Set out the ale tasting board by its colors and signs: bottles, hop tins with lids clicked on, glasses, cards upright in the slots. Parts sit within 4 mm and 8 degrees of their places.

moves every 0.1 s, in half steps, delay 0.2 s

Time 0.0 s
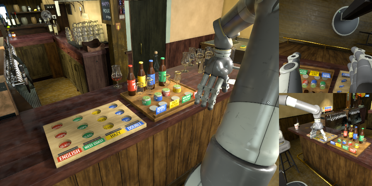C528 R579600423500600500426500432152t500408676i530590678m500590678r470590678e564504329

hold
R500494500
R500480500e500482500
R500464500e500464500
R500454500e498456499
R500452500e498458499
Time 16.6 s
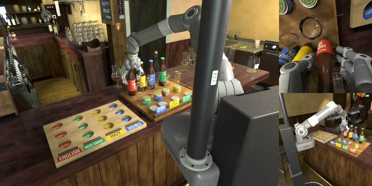C528 R479626539487596524405495469060t500458676i530541678m500541678r470541678e562528464

Rt500499500i500495500m500495500r500495500
Ri500495500m500499500r500495500
Ri500495500r500495500
Ri500495500m500501500r500495500
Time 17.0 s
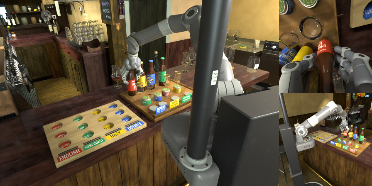C528 R479626539487596524405495469054t500460676i530535678m500537678r470535678e562528464

Ri500495500r500495500
Ri500495500r500495500
Ri500495500r500495500
Ri500495500r500495500
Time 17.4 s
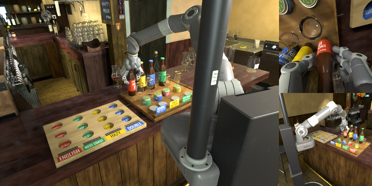C528 R479626539487596524405495469056t500459676i530529678m500538678r470529678e562528464

Ri500495500r500495500
Ri500495500r500495500
Ri500495500r500495500
Rt500504499i500499499m500498499r500499499
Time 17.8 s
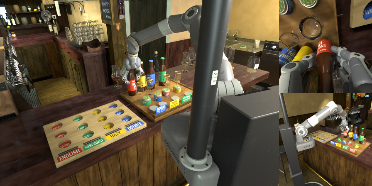C528 R479626539487596524405495469056t500459676i530524678m500538678r470524678e562528464

Rt500515497i500495498m500492499r500495498
Rt500525493i500490496m500487497r500490496
Rt500528492i500487496m500486497r500487496
Rt500527492i500485495m500485497r500486495
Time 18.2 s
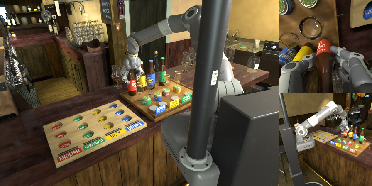C528 R479626539487596524405495469052t500461676i530523678m500536678r470522678e562528464

Rr500486495
hold
hold
hold
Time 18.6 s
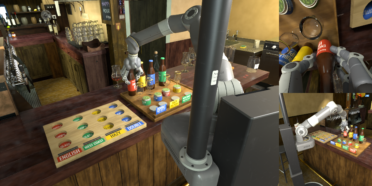C528 R479626539487596524405495469050t500462675i530522678m500536678r470522678e562528464

hold
R499498497
hold
hold
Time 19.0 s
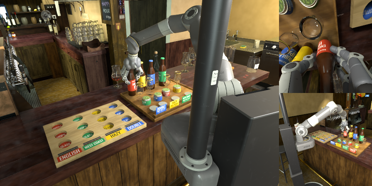C528 R479626539487596524405495469050t500462675i530522678m500536678r470522678e562528464

hold
R500480500
R498462499
R493450492500498500500
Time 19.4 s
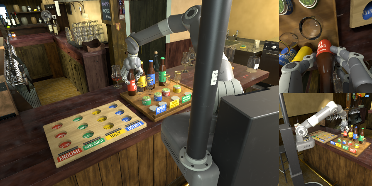C528 R479626539487596524405495469050t500462675i530522678m500536678r470522678e562528464

R482450482500496500500
R463464463500490500500
R443480444500482500500e484490492
R429494433500478500500e478494495
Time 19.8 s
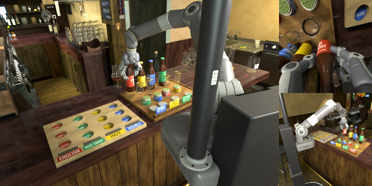C528 R476616536486596524406495466050t500462675i530522678m500536678r470522678e561524461

R423498425500478500500e469496495
R422500424500478500500
R422500424500478500500
R423498425500478500500
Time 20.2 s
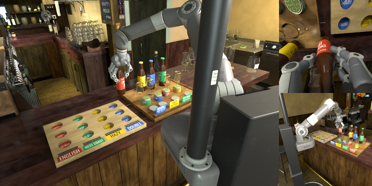C528 R460616521483596521413495451050t500462675i530522678m500536678r470522678e556522459

R423498425500476500500
R422498424500476500500e459508497
R422500424499478502500
R423500425499478502500
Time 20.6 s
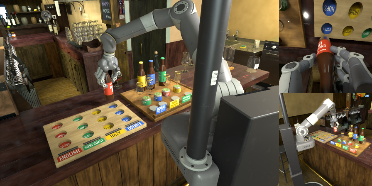C528 R443616504480596518423496437050t500462675i530522678m500536678r470522678e547522457

R423498425500478500500
R423498425500478500500
R422500424499476502500e446520491
R423500425499476502500m500484496e445522490
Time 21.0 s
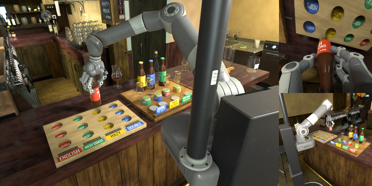C528 R425616487477596514435496424050t500462675i530522678m500536678r470522678e536524456

R423498425499478502500e440522485
R423498425502478501500e437524482
R422500424502478501500
R423500425499478502500
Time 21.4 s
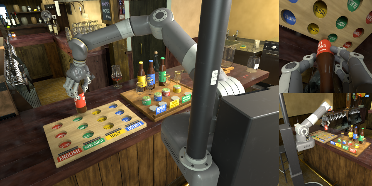C528 R407617470474596509449495414050t500462675i530522678m500536678r470522678e523529453

R424498428499478502500
R428498430500478500500
R435500438502482501500
R456510458501488503500
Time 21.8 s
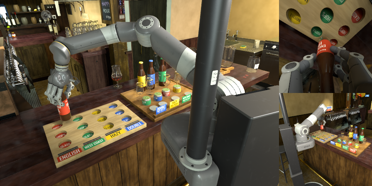C528 R390617454473596505465495406050t500462675i530522678m500536678r470522678e508535447

R479516480499494502500
R496512496499498502500
hold
hold
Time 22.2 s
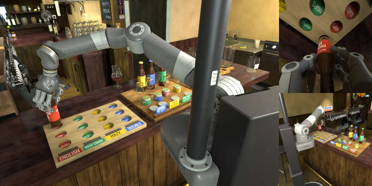C528 R381620446473596503473495404050t500462675i530522678m500536678r470522678e498540440

hold
hold
hold
R502496501
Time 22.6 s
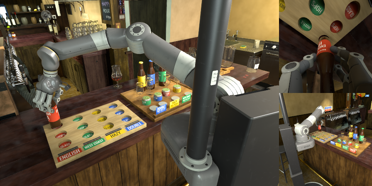C528 R381620445472596503473495404050t500462675i530522678m500536678r470522678e498541441

hold
R504496502
hold
R503496499
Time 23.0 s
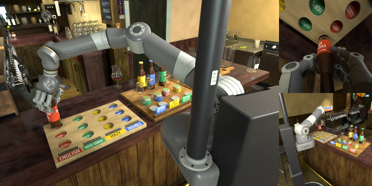C528 R381620445472596503473495404050t500462675i530522678m500536678r470522678e498541441

hold
hold
R502498501501500498500
R504500502499500497500
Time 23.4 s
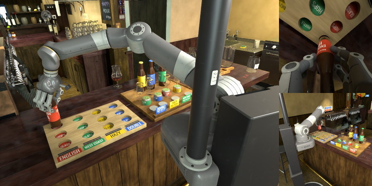C528 R381620445472596503473495404050t500462675i530522678m500536678r470522678e499540441

R502508501
R502516501
R502518501
R501516498
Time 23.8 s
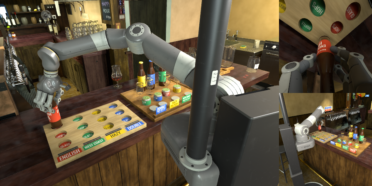C528 R382622446474596502473495404050t500462675i530522678m500536678r470522678e498541441

R501508498
hold
hold
Rt500520495i500489497m500488497r500490497
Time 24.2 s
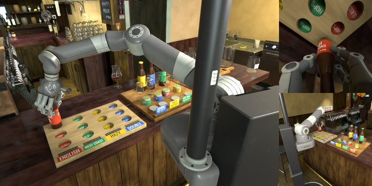C528 R382625446474596502473495404050t500462675i530522678m500536678r470522678e498543441

Rt500507499i500496499m500496499r500497499
Rt500499500i500501500m500501500r500501500
Rt500498500i500502500m500502500r500502500
Rt500497500i500503500m500503500r500503500
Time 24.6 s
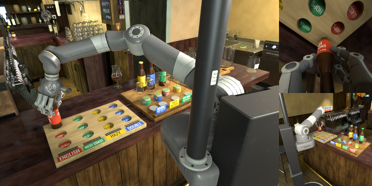C528 R382625446474596502473495404052t500461676i530522678m500536678r470522678e498543441

Rt500497500i500504500m500504500r500504500
Rt500489500i500516500m500511500r500516500
R502496501t500492500i500521499m500509500r500520499
R502480501t500496500i500516500m500505500r500519500e502498501
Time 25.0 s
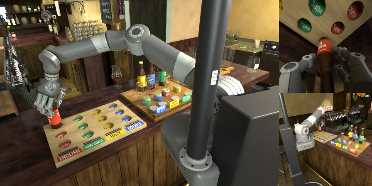C528 R382625446473596502473495404059t500458676i530526678m500540678r470526678e498543441

R502458501t500501500m500499500r500509500e504488497
R503430499i500502500m500497500e504474488
R501408498r500499500e503466481
R504398502e502464479
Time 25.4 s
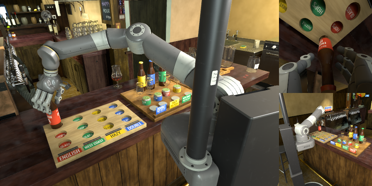C528 R382618446473596502473495404070t500452676i530544678m500546678r470545678e498541441

R513402509501502498500e509464482
R544432529499512497500
R571464550497526496500
R587486562497530496500
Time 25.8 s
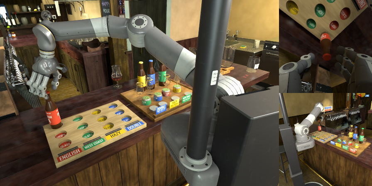C528 R384597447474596503471495404068t500453676i530544678m500545678r470545678e500533437

R590494561497530496500
R589496559497530496500
R586494559498530495500e566470520
R586494564498528495500e561476517
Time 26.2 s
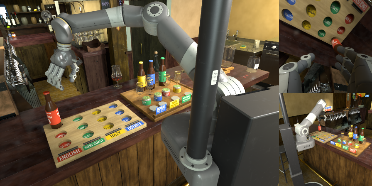C528 R403594461477597507450494414068t500453676i530544678m500544678r470544678e515523443

R584496569497528496500e559478512
R580496572496530498500e554482509
R577496573496530498500e548486511
R577496575496530496500e542490510
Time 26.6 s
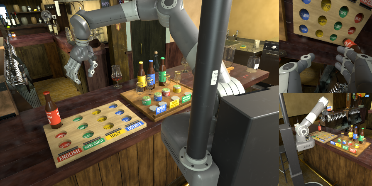C528 R422593475481598510432494427068t500453676i530544678m500544678r470544678e530516447

R573496577496528496500e538496510
R572494579496528498500
R572494579496530498500
R573494577496530498500
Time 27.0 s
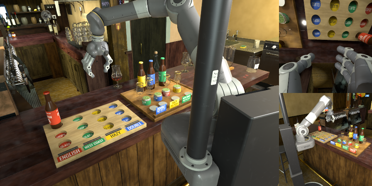C528 R439592492484598511417493444068t500453676i530544678m500544678r470544678e540514449

R572496579496530498500
R572496579496528498500
R574496580496528498500e523512516
R572496579498530499500e520516517
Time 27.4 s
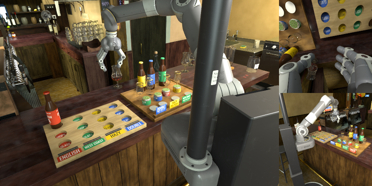C528 R453591508487599511407492463068t500453676i530544678m500544678r470544678e547514451

R572496579499530497500e514516516
R573496577497530496500
R572496579496530498500
R572496579496528498500
